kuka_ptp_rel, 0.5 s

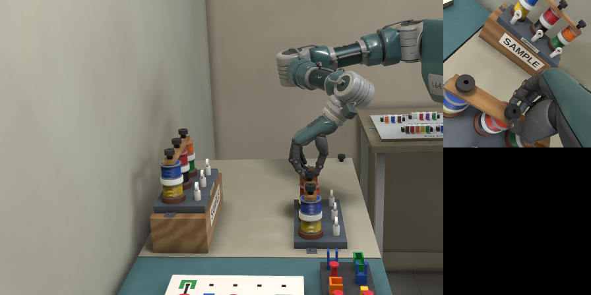R joints 81 24 -91 111 47 -106 115, 510 -13 143, 1 0 -100, 85 -53 1, 15, tips 9 31 124, 22 62 126, 3 59 124, -13 56 122, -28 58 109. Torso joints 696. Base. Camera 1220 1091 620, -38 -87 -30, -91 42 -6

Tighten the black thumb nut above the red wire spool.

PTP_REL {A1 1.52, A2 -0.06, A3 -1.44, A4 0.08, A5 1.31, A6 0.71, A7 1.14}
GRIP(32.1)
SET_thumb({thumb_x 2.6, thumb_y -11.0, thumb_z 0.2})
SET_index({index_x 0.9, index_y 11.4, index_z 0.3})
SET_middle({middle_x -0.2, middle_y 12.4, middle_z 1.2})
SET_ring({ring_x 0.0, ring_y 11.7, ring_z -1.0})
SET_little({little_x -1.9, little_y 15.5, little_z 0.0})
SET_torso({t1 1.2})
